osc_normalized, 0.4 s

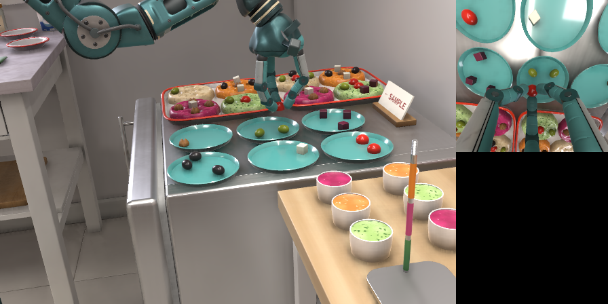R 565 200 912, 1 0 -100, -99 15 -1, 15, tips 0 -16 153, 15 9 153, -12 7 152. Base. Camera 601 -752 1235, -14 90 -41, 99 11 -8

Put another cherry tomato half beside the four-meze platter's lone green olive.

[-0.410, 0.405, 0.002, 0.005, -0.003, 0.077, 0.99, 0.000, 0.000, 0.000, -0.007, 0.008, -0.005, 0.000, 0.000, 0.000, 0.000, 0.000, 0.000]
